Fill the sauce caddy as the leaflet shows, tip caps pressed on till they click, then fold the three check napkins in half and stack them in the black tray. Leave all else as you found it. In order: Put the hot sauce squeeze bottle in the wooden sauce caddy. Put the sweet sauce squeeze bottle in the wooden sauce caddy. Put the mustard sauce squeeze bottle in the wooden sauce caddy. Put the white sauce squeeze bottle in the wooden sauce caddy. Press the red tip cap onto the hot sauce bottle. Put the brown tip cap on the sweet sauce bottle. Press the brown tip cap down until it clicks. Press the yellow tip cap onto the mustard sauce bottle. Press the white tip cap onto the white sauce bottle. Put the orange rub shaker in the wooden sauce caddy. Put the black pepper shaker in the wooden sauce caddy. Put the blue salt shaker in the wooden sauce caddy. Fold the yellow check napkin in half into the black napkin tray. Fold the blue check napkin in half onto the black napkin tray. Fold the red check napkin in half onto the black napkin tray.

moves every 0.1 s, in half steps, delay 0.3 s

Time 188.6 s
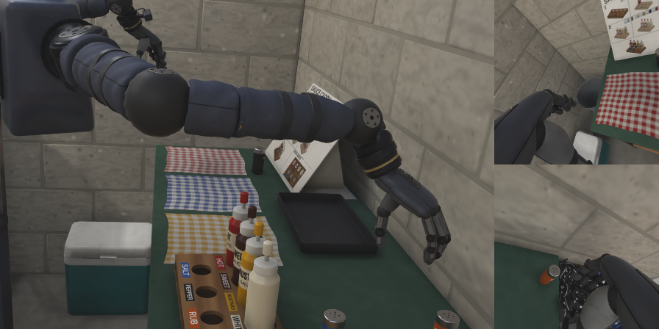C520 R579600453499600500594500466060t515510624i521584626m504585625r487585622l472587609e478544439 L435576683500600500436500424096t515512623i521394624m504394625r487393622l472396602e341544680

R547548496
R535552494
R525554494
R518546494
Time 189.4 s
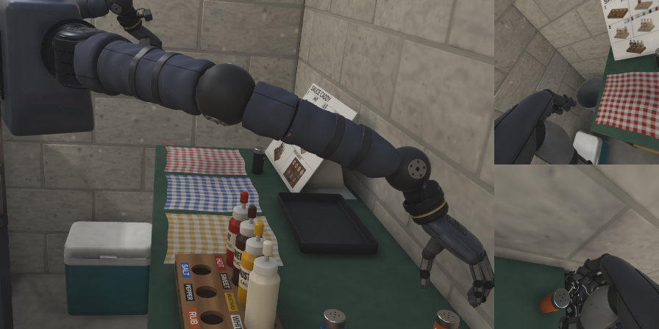C520 R600618452500600500594500466060t515509624i521584626m504585625r487585622l472587609e500546460 L435576683500600500436500424096t515512623i521394624m504394625r487393622l472396602e341544680

R500502500
hold
R498500499
hold
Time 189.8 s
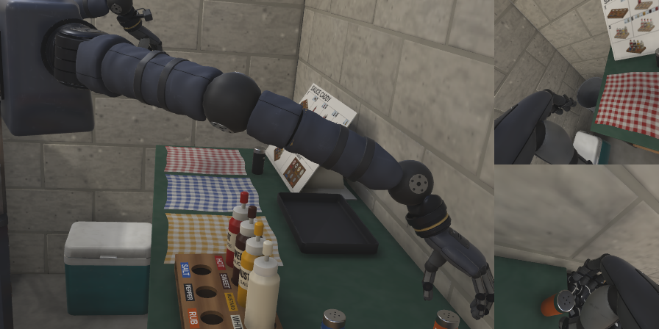C520 R601623451500600500594500466060t515509624i521584626m504585625r487585622l472587609e502549464 L435577683500600500436500424096t515512623i521394624m504394625r487393622l472396602e341544680

hold
hold
R500498500
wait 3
R500510500t500503500i500499500m500499500r500499500l500499500
R500520500t500508500i500497500m500498500
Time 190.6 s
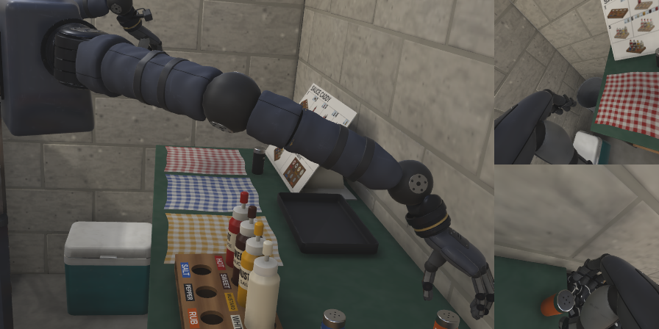C520 R601623451500600500594500466060t515509624i521584626m504585625r487585622l472587609e502549463 L435576683500600500436500424096t515512623i521394624m504394625r487393622l472396602e341544680

R500530500t500503500i500499500m500499500
R500536500t500498500
R500538500
R501536498
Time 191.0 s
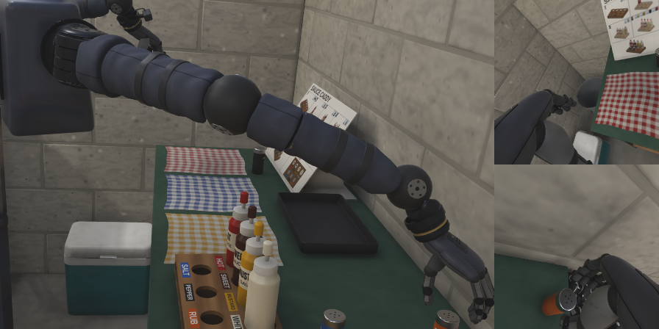C520 R601625451500600500594500466054t515514625i521582626m504583625r487584622l472586609e502550464 L435576683500600500436500424096t515512623i521394624m504394625r487393622l472396602e341544680

R500528500
R500518500
R500508500
hold
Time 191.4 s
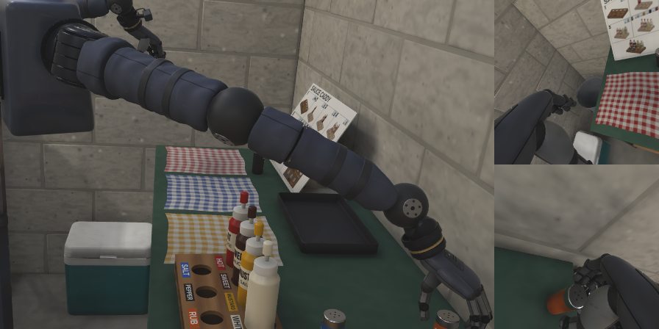C520 R601633451500600500594500466057t515511624i521583626m504583625r487584622l472586609e504555468 L435576683500600500436500424096t515512623i521394624m504394625r487393622l472396602e341544680

hold
Rt500504500i500496500m500496500r500496500l500495500
Rt500505500m500495500r500495500l500494500
Ri500496500m500495500r500495500l500495500
Rt500504500i500495500m500495500r500495500l500495500
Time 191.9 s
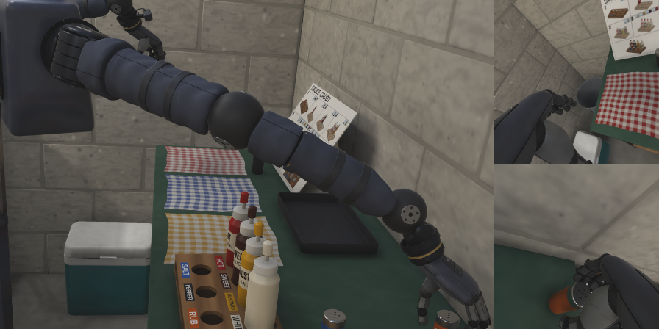C520 R601635451500600500594500466057t515511624i521583626m504583625r487584622l472585609e504557469 L435576683500600500436500424096t515512623i521394624m504394625r487393622l472396602e341544680

Rt500504500i500495500m500495500r500495500l500494500
Rt500504500i500494500m500495500r500495500l500494500
Rt500504500i500494500m500495500r500495500l500495500
Rt500504500i500494500m500495500r500495500l500495500
